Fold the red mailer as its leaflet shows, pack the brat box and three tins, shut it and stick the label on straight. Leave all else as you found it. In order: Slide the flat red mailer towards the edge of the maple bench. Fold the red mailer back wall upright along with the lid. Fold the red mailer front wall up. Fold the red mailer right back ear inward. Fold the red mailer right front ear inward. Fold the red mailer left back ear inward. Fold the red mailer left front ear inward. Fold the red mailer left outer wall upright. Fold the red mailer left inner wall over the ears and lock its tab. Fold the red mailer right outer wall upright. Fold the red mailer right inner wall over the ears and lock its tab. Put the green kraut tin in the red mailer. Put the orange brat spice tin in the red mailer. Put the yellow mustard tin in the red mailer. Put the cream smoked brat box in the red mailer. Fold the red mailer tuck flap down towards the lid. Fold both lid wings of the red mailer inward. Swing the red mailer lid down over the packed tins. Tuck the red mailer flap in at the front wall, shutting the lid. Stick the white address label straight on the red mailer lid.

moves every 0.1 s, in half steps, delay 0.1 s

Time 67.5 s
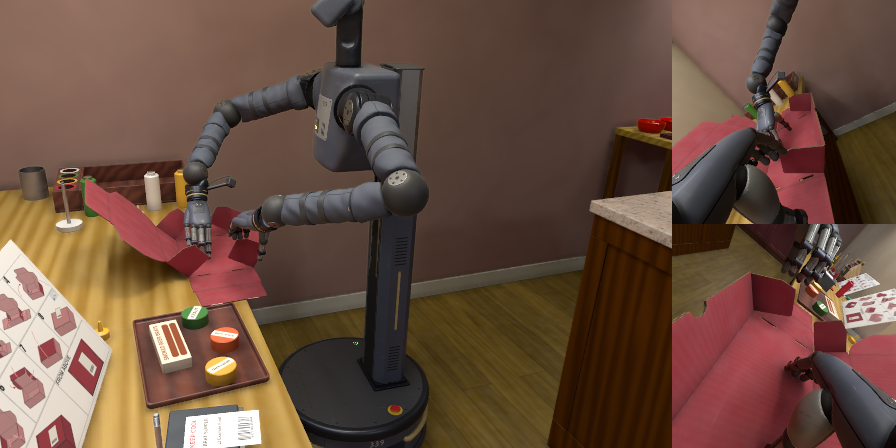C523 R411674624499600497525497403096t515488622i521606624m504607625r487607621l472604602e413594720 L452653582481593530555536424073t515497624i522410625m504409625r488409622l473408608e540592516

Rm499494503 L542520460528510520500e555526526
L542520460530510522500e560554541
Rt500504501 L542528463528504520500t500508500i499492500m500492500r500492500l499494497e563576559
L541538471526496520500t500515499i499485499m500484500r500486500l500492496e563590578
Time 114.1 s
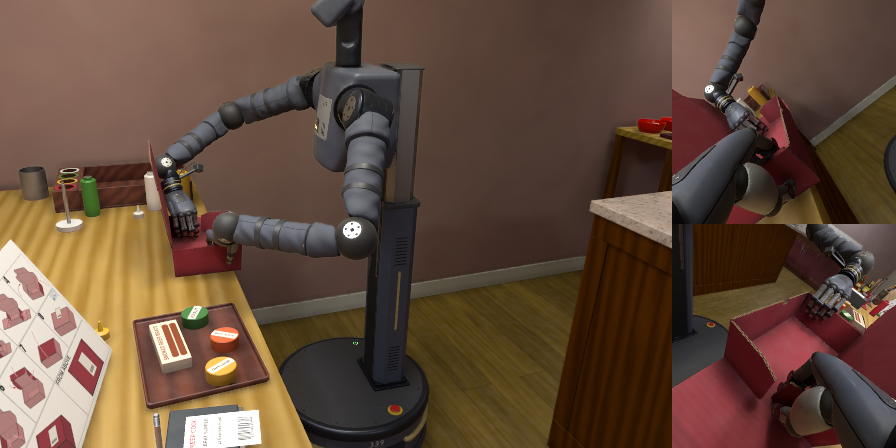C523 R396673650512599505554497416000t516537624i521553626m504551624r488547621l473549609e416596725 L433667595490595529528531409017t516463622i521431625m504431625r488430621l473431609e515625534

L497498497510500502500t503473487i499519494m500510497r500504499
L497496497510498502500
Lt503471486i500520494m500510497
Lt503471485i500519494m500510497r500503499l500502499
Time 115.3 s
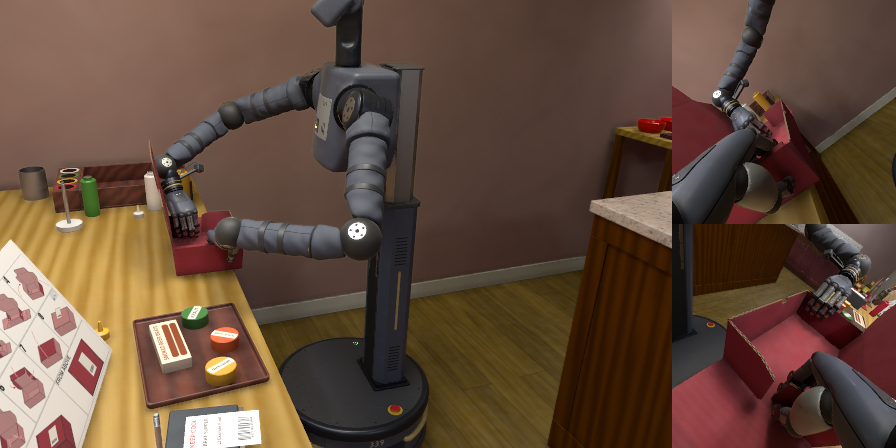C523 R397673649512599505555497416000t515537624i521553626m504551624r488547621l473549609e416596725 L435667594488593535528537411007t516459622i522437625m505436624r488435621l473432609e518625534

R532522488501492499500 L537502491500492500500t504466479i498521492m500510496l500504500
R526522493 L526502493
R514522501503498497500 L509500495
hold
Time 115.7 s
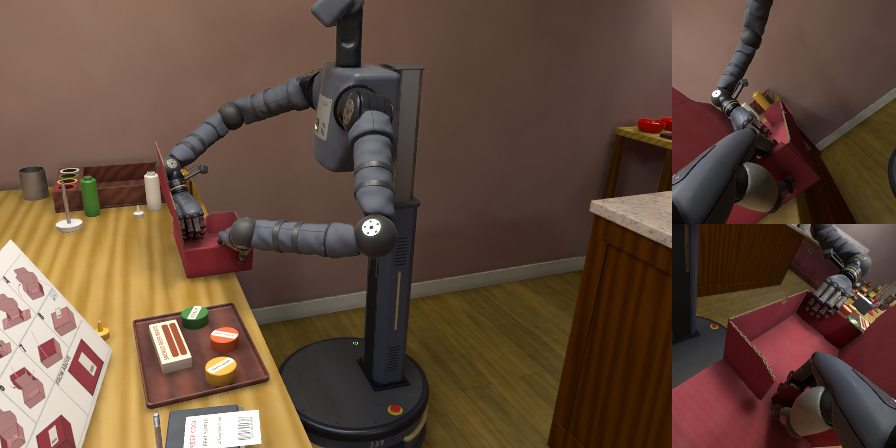C523 R402673647511599505558498418000t515536624i521553626m504551624r488547621l473549609e416597724 L441667593487593534531537412007t516459622i522437625m504437624r488435621l473432609e526622531

hold
Rt501508498i500494498 L497502503490498495500
Rt502521492i499487495m500498499r500499499 L497504505478498490500
Rt505535483i498479490m501494497r500497498 L495504510474498488500t504465479m500509497r500503500l501504499
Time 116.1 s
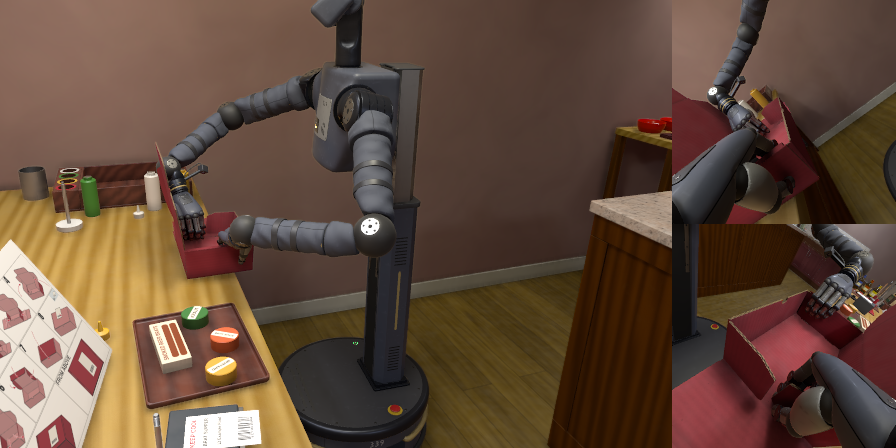C523 R402673646512599506558498419000t515537624i521553626m504551624r488547621l473549609e415597724 L441667593489595529532531411006t516459622i522438625m504437624r488436620l473434609e525621530

R505520506t506541476i497476487m501492495r500496498 L495506510471498488500
R505512503e499498499 L494508511471498488500
R505504503t504532484i498480491m500495498r500499500 L494510511474498488500t505463477r501503500l500500501
R505502503t501511497i499493498m500498500r500501500 L495510507483500493500
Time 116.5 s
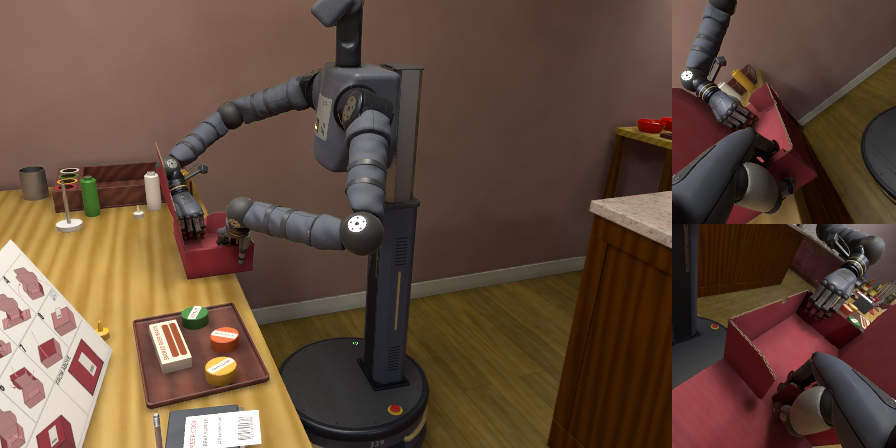C523 R401673647512599506558498418000t516539624i521552626m505548622r488544619l473549609e415596724 L441667594496599511535512407006t516460623i522439624m504439624r488437621l474437608e518620529

R504502502t499498500i500501500m500501500r500502500l500501500 L497510505493500498500i498517493r500503499l499501500
Rt500497500i500502500m500503500r500503500l500502500
Rt500497500i500504500m500504500r500504500l500504500
Rt500497500i500504500m500505501r500505501l500505500 L499508501499500499500
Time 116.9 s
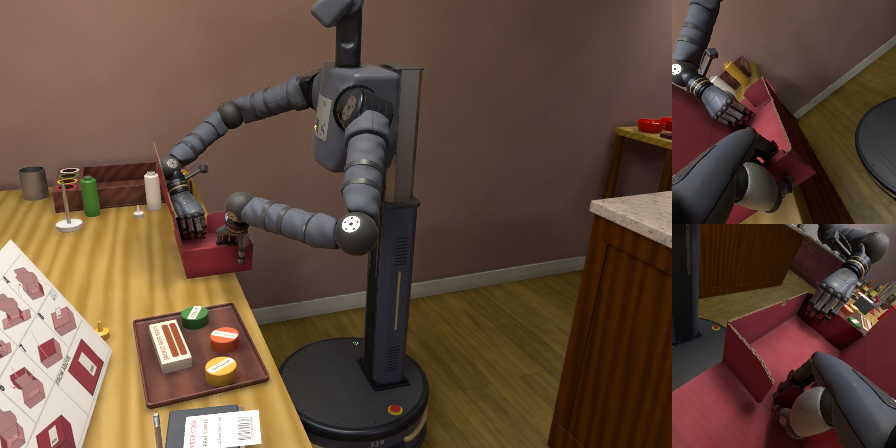C523 R402673647512599506558498419002t515535624i521555626m505551623r488547619l473551609e415596724 L441668594498600504535504407003t516458622i519440624m504439624r488439621l473437609e515620530

Rt500491500i500511499m500511501r500511501l500515500
Rt500490500i500509499m500511501r500515502
Rt500490500m499508501r500513501
Ri500501500l500504500
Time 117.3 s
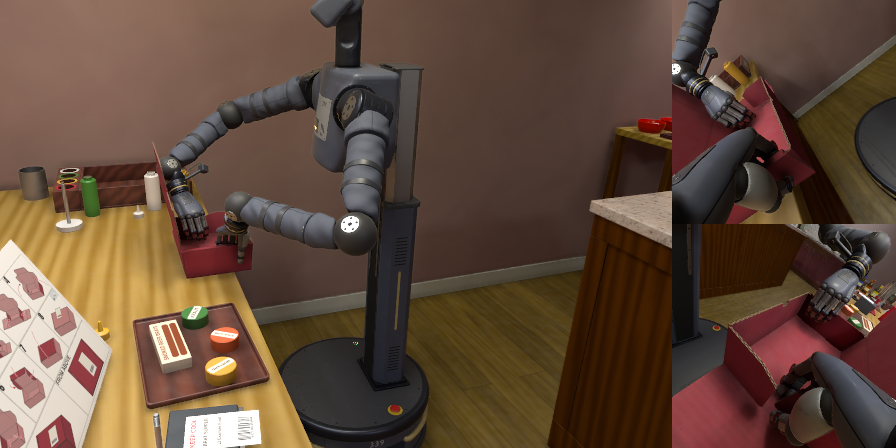C523 R402673647513599507558498419020t515528624i521564625m505562624r488561621l473565609e415596724 L441668594498600503535504406003t516458622i519440624m504439624r488439621l473437609e515621530

R499498501m499503501
R501480501t500502500
R504454502t501511498i500496499m500499500
R507426499t502524494i500490497m501495499
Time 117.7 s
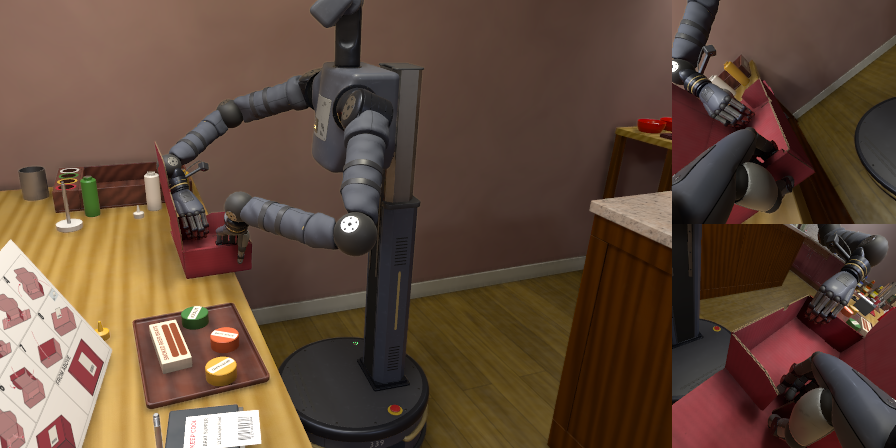C523 R403670648513599507558498419024t515525624i521564625m504565625r488565621l473567609e415595725 L440668595498600503535504406003t516457622i519439624m504439624r488439621l473438609e515621530

R509408495t502526492i499488496m501494498e494454521
R513412475499504501500t501511496i500496498m500499499r499502500l500501500e490454506
R517430453498508504500t499489504i500509502m500507501r499504500l500504500
R524460428498512507500t499478506i500514503m500511502r500506500l500506500
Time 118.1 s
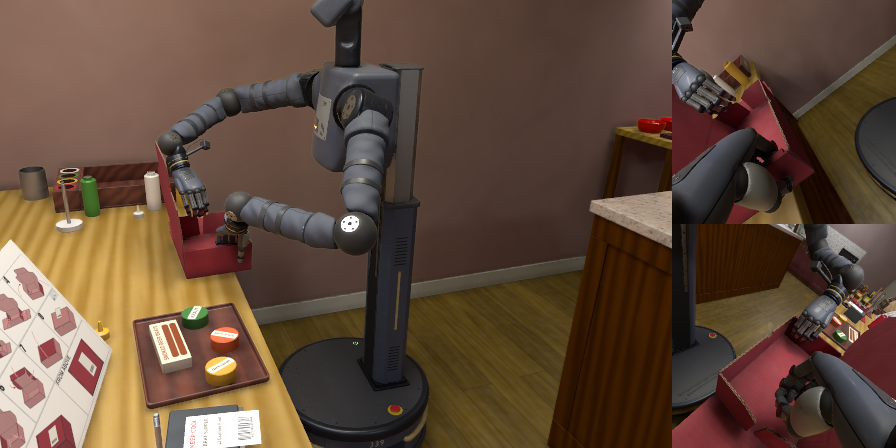C523 R405652644511599506557498418000t516545619i521557623m504561623r487566621l473568609e414586729 L441668595498600503535504406003t516457622i519439624m504439624r488439621l473438609e515620530

R528484408497516508500t499480505
R530496398497520508500i500507501e482492441
R529496397497520508500e483488435
R530496398495518510500e485488428
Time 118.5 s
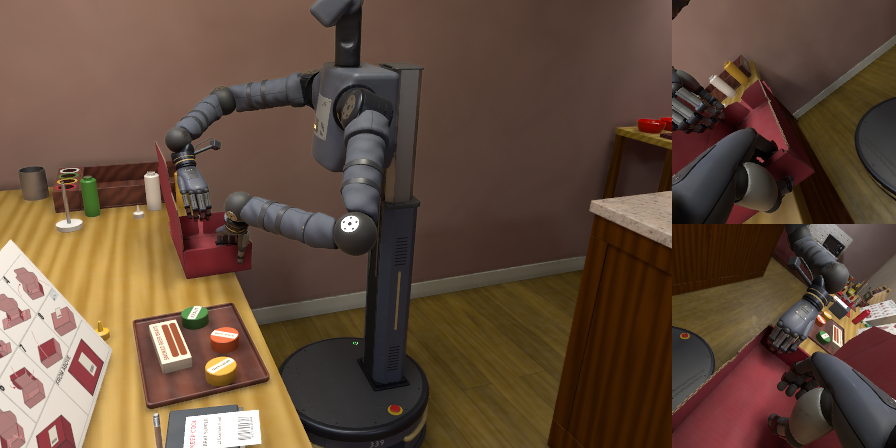C523 R411648624506600503546500411031t515524625i521571626m504570625r488571621l472573609e411583720 L440668595498600503535504406003t516457622i519439624m504439624r488439621l473438609e515620530

R532500400495516510500t500499500e488488423
R532506403497512505500
R530510407 Lt504465478i501518494r501503499l500501500
R527512425499502501500
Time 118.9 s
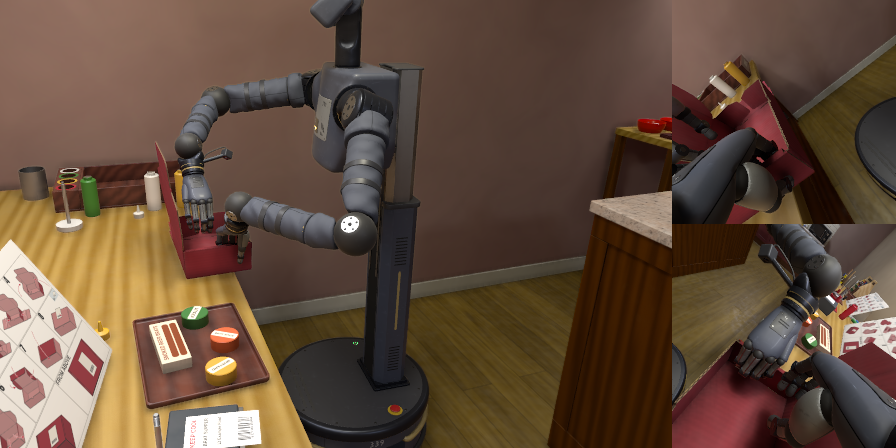C523 R418648602501600501537500407033t515523625i521571626m504570625r488572621l472573609e408581703 L441668595498600503535504406003t516457622i519439624m504439624r488439621l473438609e515621530

R520508447
R509504474
hold
hold
